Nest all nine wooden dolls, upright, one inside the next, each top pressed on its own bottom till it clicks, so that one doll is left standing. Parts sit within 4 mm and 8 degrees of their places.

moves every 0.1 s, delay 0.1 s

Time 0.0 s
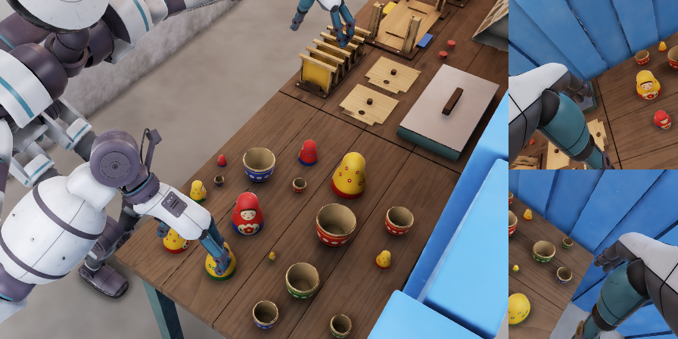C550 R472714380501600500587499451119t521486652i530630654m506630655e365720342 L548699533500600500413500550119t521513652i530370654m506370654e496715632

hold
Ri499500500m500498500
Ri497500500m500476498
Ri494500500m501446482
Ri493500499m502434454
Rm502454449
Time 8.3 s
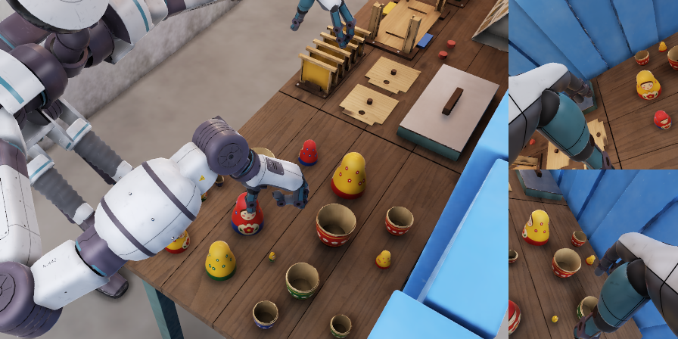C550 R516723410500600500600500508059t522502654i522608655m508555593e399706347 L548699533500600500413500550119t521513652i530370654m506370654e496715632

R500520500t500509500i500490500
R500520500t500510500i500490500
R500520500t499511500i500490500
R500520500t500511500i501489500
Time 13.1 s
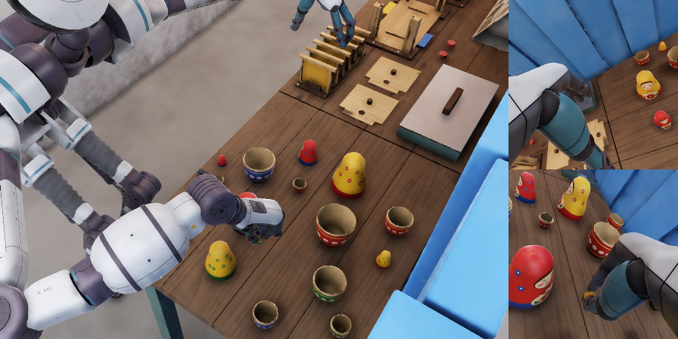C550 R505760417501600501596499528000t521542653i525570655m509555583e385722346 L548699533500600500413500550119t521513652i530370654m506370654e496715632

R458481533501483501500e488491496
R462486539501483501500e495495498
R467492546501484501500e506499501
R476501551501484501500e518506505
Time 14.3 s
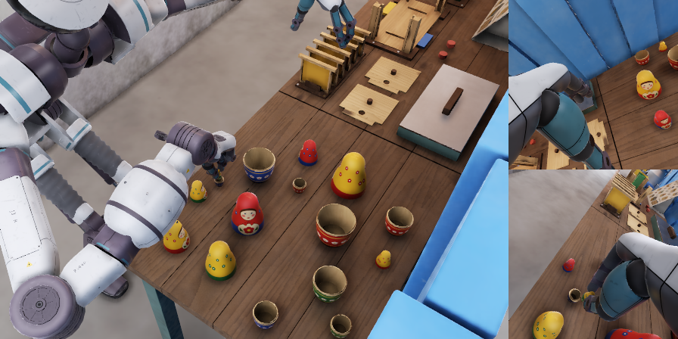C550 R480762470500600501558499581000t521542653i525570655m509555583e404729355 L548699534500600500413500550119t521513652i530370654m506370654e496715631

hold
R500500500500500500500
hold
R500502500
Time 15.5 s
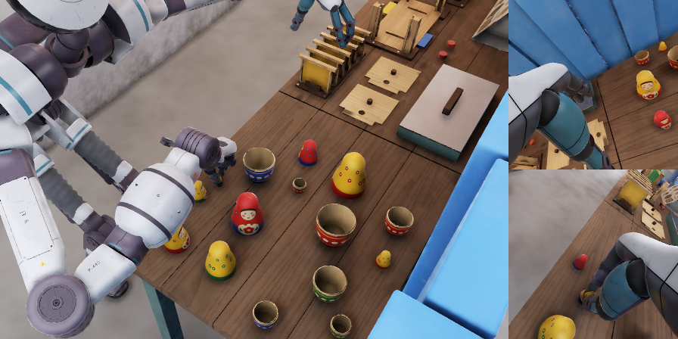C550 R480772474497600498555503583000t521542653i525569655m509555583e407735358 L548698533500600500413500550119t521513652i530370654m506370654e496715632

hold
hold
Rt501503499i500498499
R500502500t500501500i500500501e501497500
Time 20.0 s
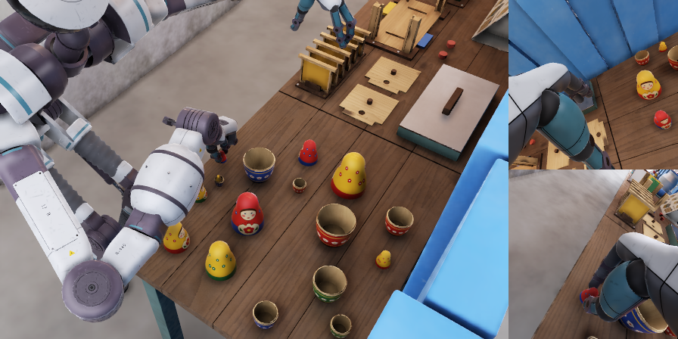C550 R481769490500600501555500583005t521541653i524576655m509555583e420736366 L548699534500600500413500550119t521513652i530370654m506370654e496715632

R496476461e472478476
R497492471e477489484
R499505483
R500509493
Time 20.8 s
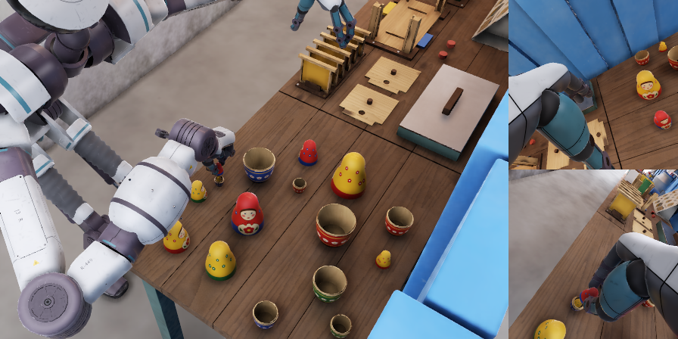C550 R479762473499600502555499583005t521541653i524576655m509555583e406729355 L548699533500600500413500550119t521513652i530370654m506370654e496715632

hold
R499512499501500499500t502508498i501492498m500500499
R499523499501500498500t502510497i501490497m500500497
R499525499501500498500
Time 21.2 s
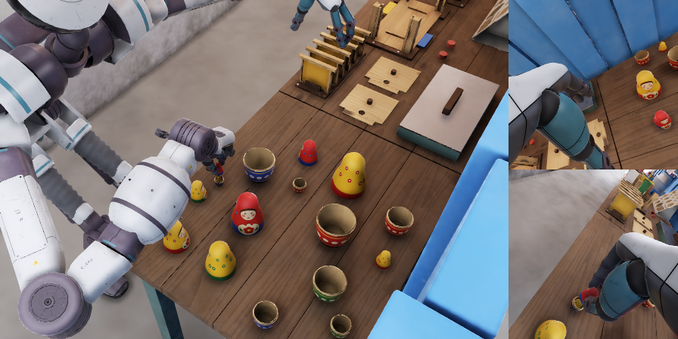C550 R479763473500600502555498583004t521541653i524576655m509555583e405730355 L548699534500600500413500550119t521513652i530370654m506370654e496715632

R500517500m500501497
R500511500
R500507500
hold
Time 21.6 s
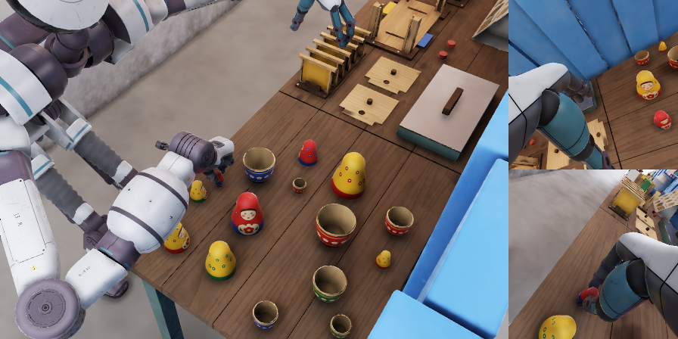C550 R479771473502600503555496583004t522541653i524575655m509556579e402735356 L548698533500600500413500550119t521513652i530370654m506370654e496715632

hold
hold
R500494500500502500500t501508498i501492498m500500499
R502484499500505500500i501493498
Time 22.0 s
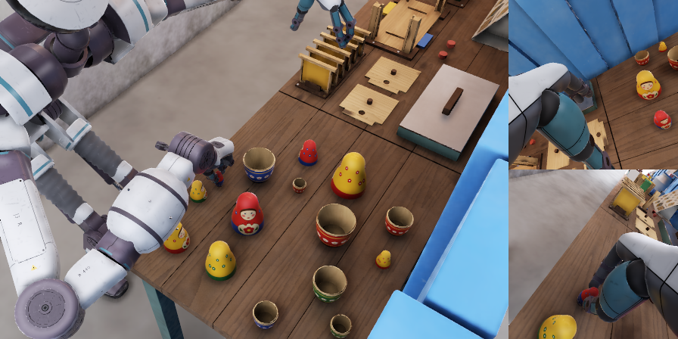C550 R479771473502600503555496583004t522541653i524575655m509556579e402735356 L548698533500600500413500550119t521513652i530370654m506370654e496715632

R512473494500508500500t501507498i501494498e508484498
R524467488500511500500t501506499m500500501e513478499
R535469484500512501500m500499501
R540475482500513501500i501494499m500499502
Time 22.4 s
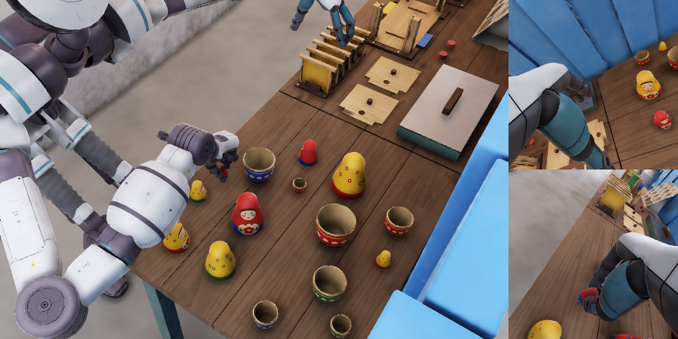C550 R484761470502600503564496577005t522541653i524576655m509556579e405730355 L548698533500600500413500550119t521513652i530370654m506370654e496715632

R544481483500513500500
R546485485499512499500t501506499
R549489491499512499500t501505499m500500501
R550493497500512499500e529493515
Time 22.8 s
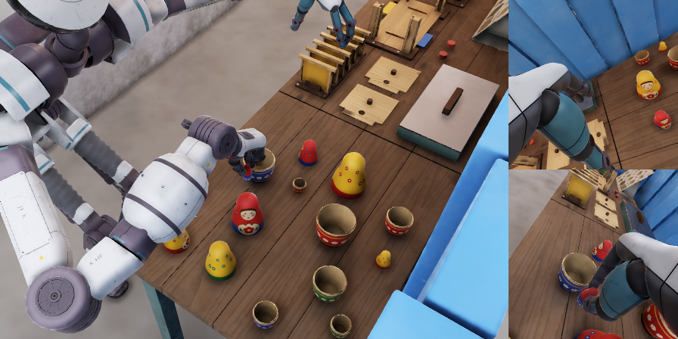C550 R502753464501600503576497564004t522541653i524576655m509555580e412725357 L548699533500600500413500550119t521513652i530370654m506370654e496715632

R550499503500513499500m500500501
R549503507499513499500m500500501
R546508510499512499500
R541511511499510499500
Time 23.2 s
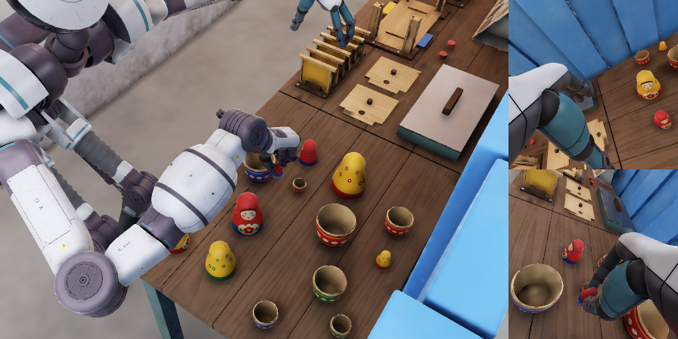C550 R522752464501600502587498550004t522541654i524576655m509555581e425724365 L548699533500600500413500550119t521513652i530370654m506370654e496715631

R528515508499508499500
R516516505500506499500
R506511502
hold
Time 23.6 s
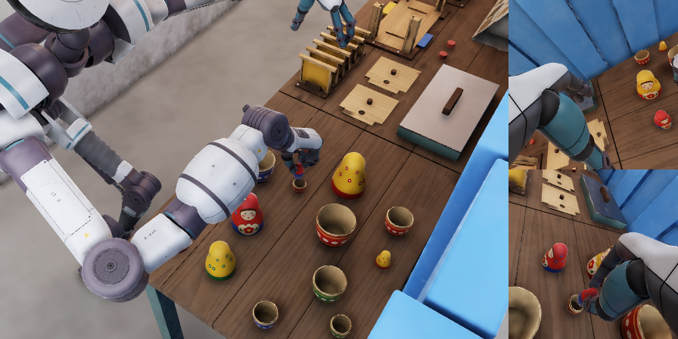C550 R535757467501600502592498539004t522541654i524576655m509555582e434726373 L548699534500600500413500550119t521513652i530370654m506370654e496715632

hold
R500500500499500499500
hold
hold
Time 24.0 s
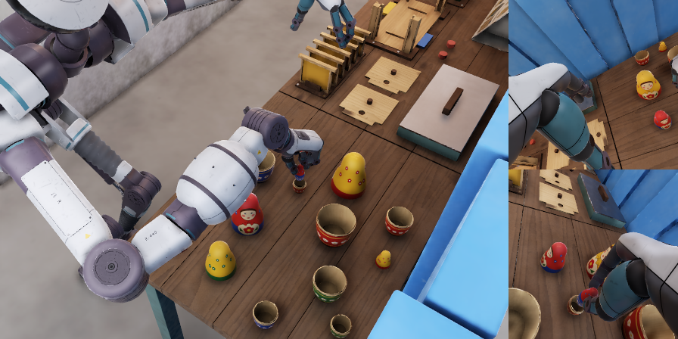C550 R535758467502600502592497538004t522541654i524576655m509555582e434727373 L548698533500600500413500550119t521513652i530370654m506370654e496715632

hold
R501513500e498503500
R503524499501501501500e497509501
R502527499
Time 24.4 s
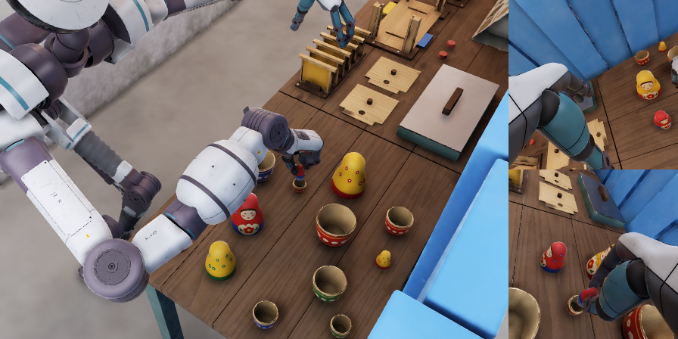C550 R535759467503600501592497538004t522541654i524576655m509555582e433727373 L548698533500600500413500550119t521513652i530370654m506370654e496715632

R501521499
R500514500
R500509500
R499505500
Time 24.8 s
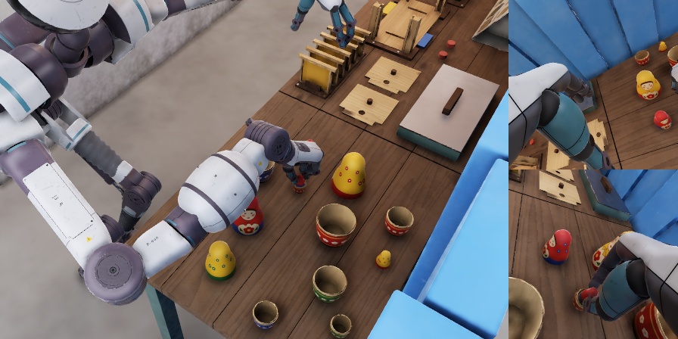C550 R536768467502600502593498537004t522541654i524576655m509555582e432732373 L548699533500600500413500550119t521513652i530370654m506370654e496715632

hold
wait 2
R500501500t500503499i500497499
Rt500501500i500499500
Rt500499500i500501500
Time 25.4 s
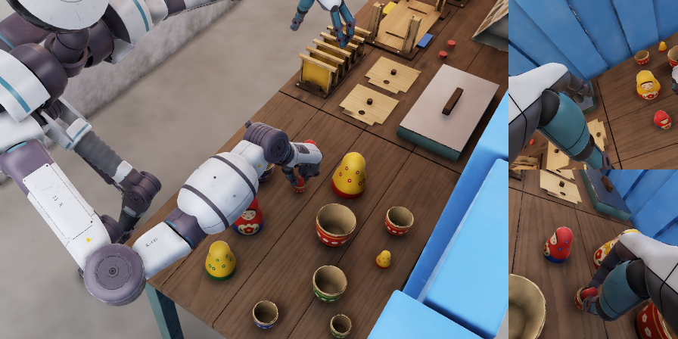C550 R536770467502600502593497537005t521540654i524576655m509555582e432733373 L548698533500600500413500550119t521513652i530370654m506370654e496715632

hold
R500500500t500499500i500501500
R500499500t500499500i500501500
R500497501t500494500i499505500
R501495500t500492500i499508500m500500503
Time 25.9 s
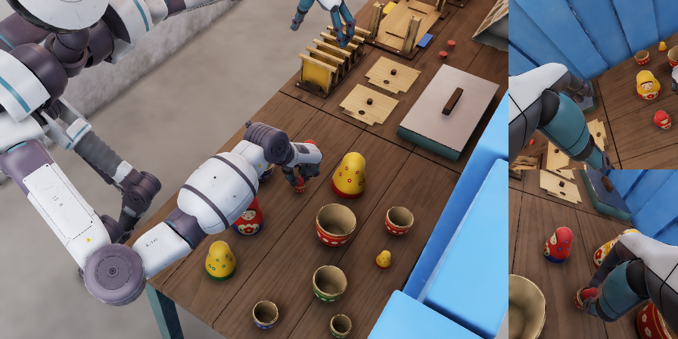C550 R536770467502600502593498537008t521538654i524578655m509555582e432733373 L548699533500600500413500550119t521513652i530370654m506370654e496715632

R503490497t500490500i498510500
R507485492t500491499i499509499m500497506
R516478481m500498505
R524472471t500497500i500502500m499500507e505478496
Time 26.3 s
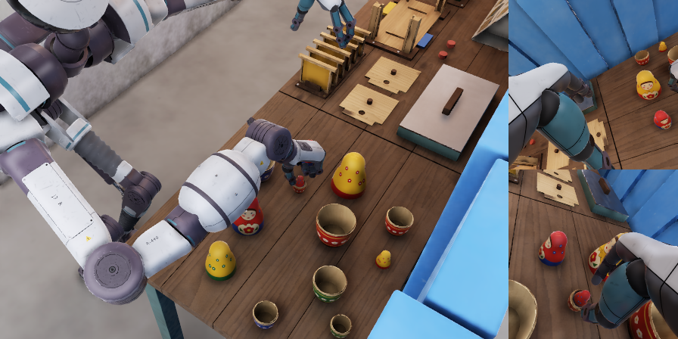C550 R538765465502600502593497537024t521527653i522589655m509553587e432731373 L548698533500600500413500550119t521513652i530370654m506370654e496715632

R529471465e506476496
R531473464
R531478462499500501500m500501501
R532482461
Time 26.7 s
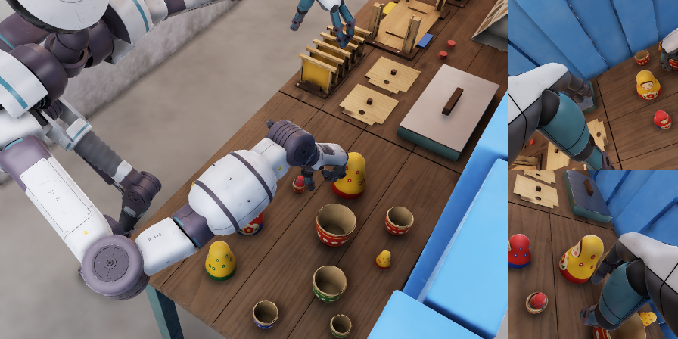C550 R550754451501600502593498537027t521525653i522591655m508554592e435722372 L548699533500600500413500550119t521513652i530370654m506370654e496715632

R534488460e507488504
R535495459e509490506
R534502458e510494508
R534509459e512498511
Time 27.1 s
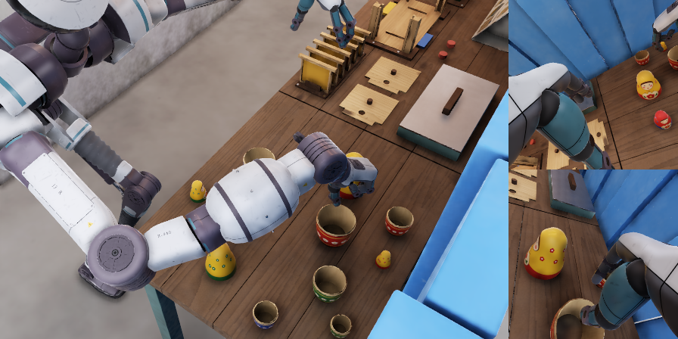C550 R564750434500600502593500538027t521525653i522591655m508554593e439717374 L548698534500600500413500550119t521513652i530370654m506370654e496715632

R534514461e513500513
R532518462e515500515
R530520464
R527519467
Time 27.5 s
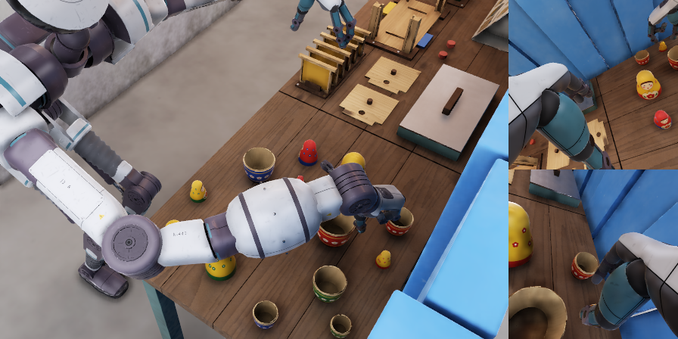C550 R578756418499600502593500538027t521525653i522591655m508554593e444716380 L548699533500600500413500550119t521513652i530370654m506370654e496715631

R521517475
R514513483
R507507492
R502503498
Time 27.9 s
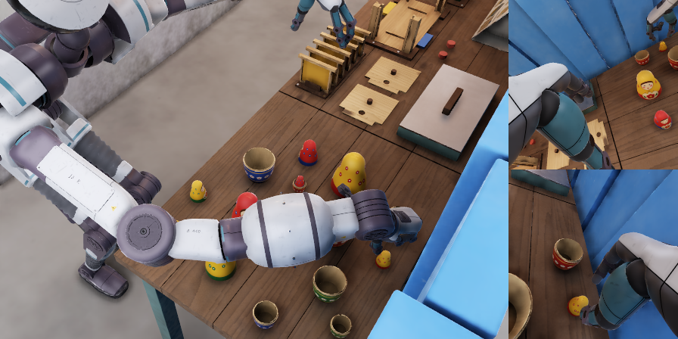C550 R585762409500600502593500538027t521525653i522591655m508554593e450717387 L548699533500600500413500550119t521513652i530370654m506370654e496715632

hold
hold
R500513500t500503500i500497500
R500525500499500501500t500506500i500494500
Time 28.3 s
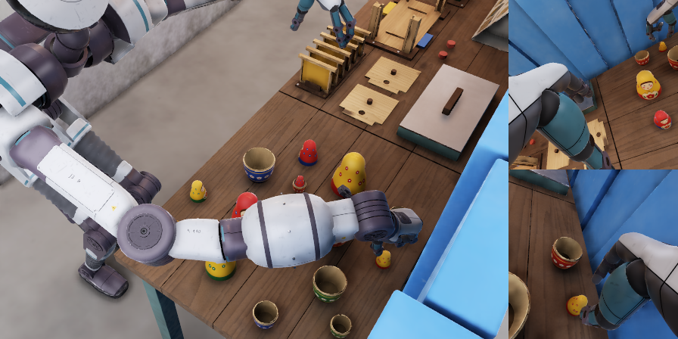C550 R586763408500600501593499538027t521525653i522591655m508554593e450717387 L548698533500600500413500550119t521513652i530370654m506370654e496715632

R500531500i500494500
R500525501t500505500i500494500
R500515500t500505500i501494500
R500505500t500505500i501494500
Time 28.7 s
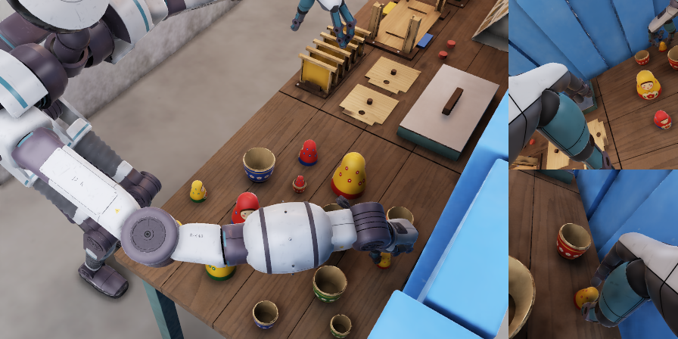C550 R586774409499600501593501538017t521532654i523583655m508554593e450722389 L548699533500600500413500550119t521513652i530370654m506370654e496715632

Rt500505500i501494500
Rt500505500i501494500
Rt500503499i500496499
Rt501505498i501495498m500500496
hold
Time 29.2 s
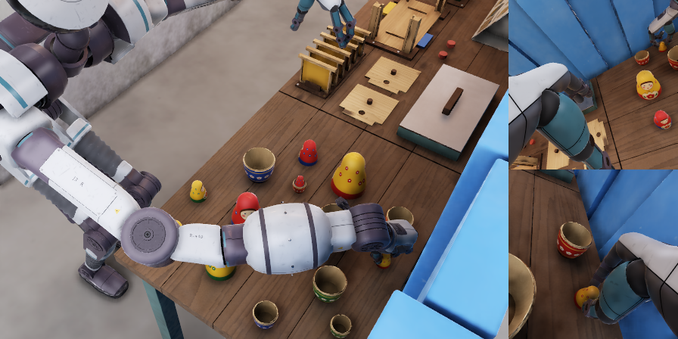C550 R586774408499600500593500538011t521535654i523579655m508555593e450723389 L548699533500600500413500550119t521513652i530370654m506370654e496715632

Rt501507499i501493499m500500496
Rm500500496
hold
Rm500500496
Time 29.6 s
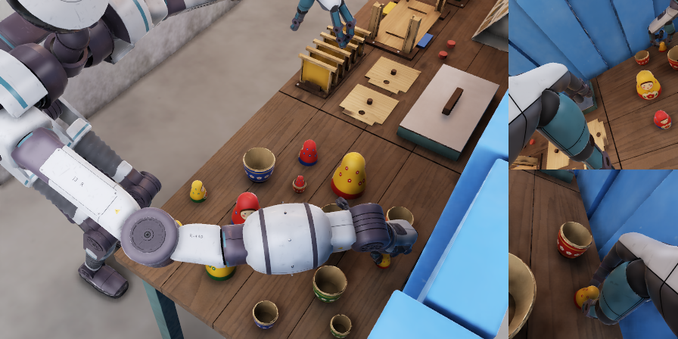C550 R586774408499600500593500538010t521536654i524578656m508555587e450723389 L548698533500600500413500550119t521513652i530370654m506370654e496715632

hold
R500499500
R500491500e499493497
R499480501e499488494
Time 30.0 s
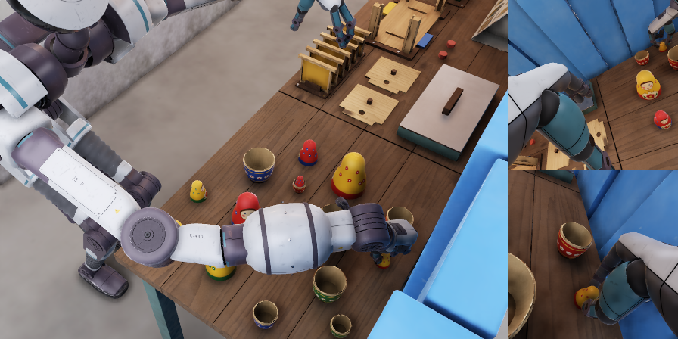C550 R585774409499600500593500538010t521536654i524578656m508555584e450723389 L548699533500600500413500550119t521513652i530370654m506370654e496715632

R497464504e498483492
R493454508e496482490
R487453516e492483486
R480460524e488488483
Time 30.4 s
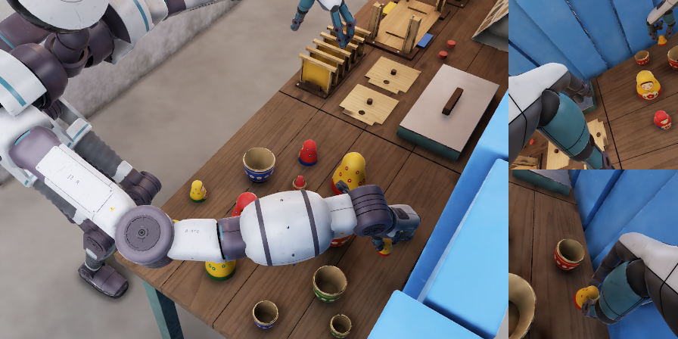C550 R584759411500600500593500538010t521536654i524578656m508555584e449717386 L548698533500600500413500550119t521513652i530370654m506370654e496715632

R474472532e486493482
R470481536e484497482
R468489539e485502485
R467494541e486504487
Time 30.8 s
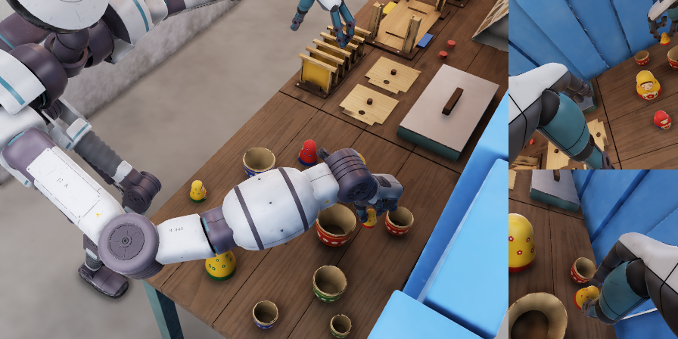C550 R572748424500600500593500537010t521536654i524578656m508555584e444713379 L548699533500600500413500550119t521513652i530370654m506370654e496715632

R466498542e487505489
R466501541e489506491
R466504541e492507494
R466508541e493508496
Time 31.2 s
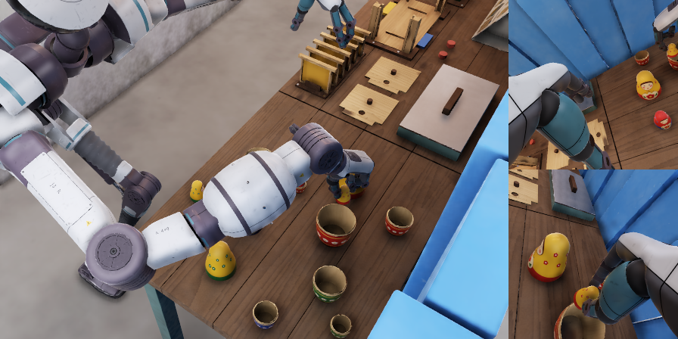C550 R558746441501600500593499537010t521536654i524578656m508555584e439715374 L548698533500600500413500550119t521513652i530370654m506370654e496715632

R467511541e494509497
R468511540e496509499
R469513538e498510501
R472512534e499509502
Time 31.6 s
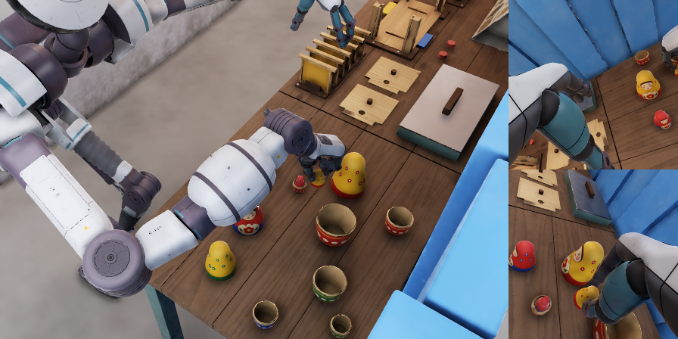C550 R545750457501600500593499537010t521536654i524578656m508555584e436719372 L548699533500600500413500550119t521513652i530370654m506370654e496715632

R478511526
R486508518
R493506509
hold
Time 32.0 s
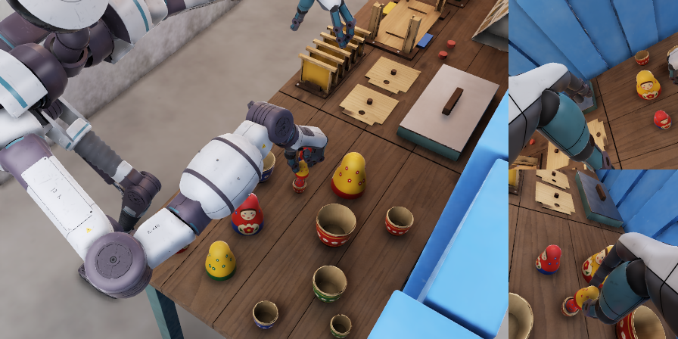C550 R536754467500600500593500537010t521536654i524578656m508555584e436722373 L548698533500600500413500550119t521513652i530370654m506370654e496715632

hold
hold
R500512500501500500500t501510498i501490497m500500499
R500524500501500499500t501512497i501488496m500501497
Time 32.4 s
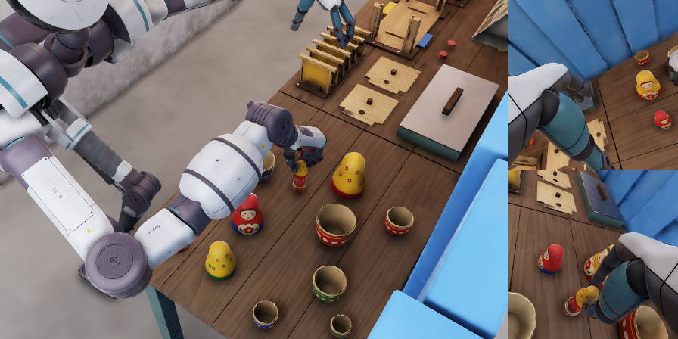C550 R536755467500600501593500537010t521536654i524578656m508555583e436722373 L548698533500600500413500550119t521513652i530370654m506370654e496715632

R500529499501500499500t501513497i502488496
R500522499m500501497
R500516500t501512497
R500511500e498503499
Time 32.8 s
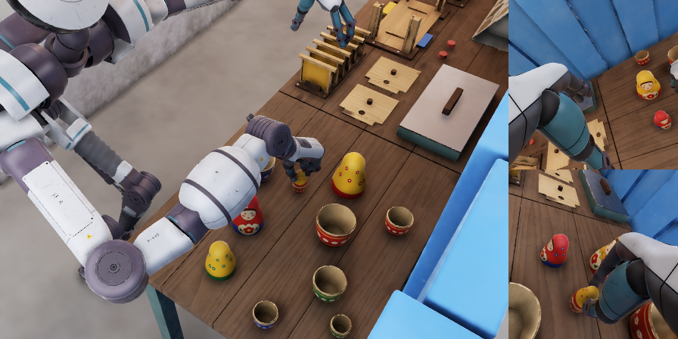C550 R536765467501600502593498537010t521536654i524577655m509556580e433729373 L548699533500600500413500550119t521513652i530370654m506370654e496715632

R500507500
hold
R500505500
hold
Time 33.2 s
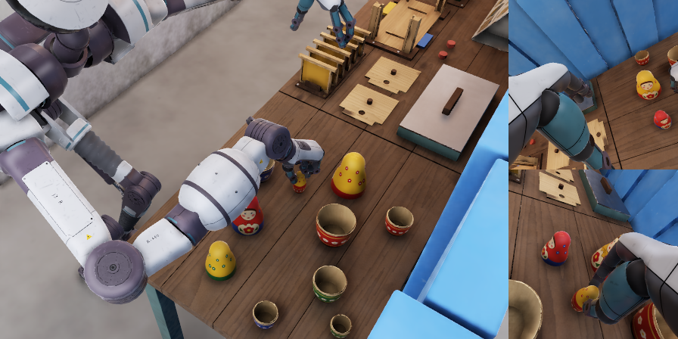C550 R536767467501600502593498537010t521536654i524577655m509556579e433729373 L548698533500600500413500550119t521513652i530370654m506370654e496715632

hold
hold
Rt501506499i500494499
R500505499t501500500i500499500
Rt500499500i500501500
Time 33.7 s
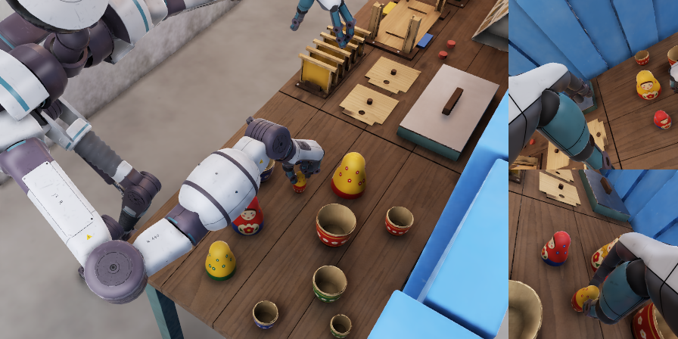C550 R536767467501600502593498537011t521536654i523578655m509556579e433730373 L548698533500600500413500550119t521513652i530370654m506370654e496715632

hold
R499501500t500499500i500501500
R499500500t500499500
R500498500t500495500i499505500m500500501
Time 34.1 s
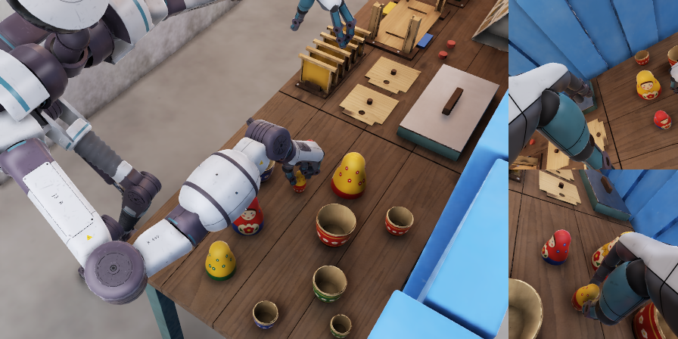C550 R536768467501600502593498537014t520534654i523580655m509556579e433730373 L548699533500600500413500550119t521513652i530370654m506370654e496715632

R500495500t501492499i499509499m500501504
R500492500t501491499i499511499m500499508
R500488500t501495500i499507500m500496507
R500480501499500501500t500499500m500498508
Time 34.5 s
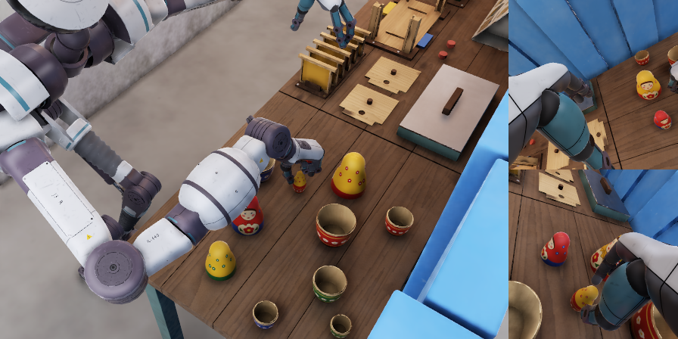C550 R536765467501600502593498537027t521525653i522590654m509555586e433729373 L548699533500600500413500550119t521513652i530370654m506370654e496715632

R500473502
R500476502i500499500m500500503
R500486502m500501502
R500494501
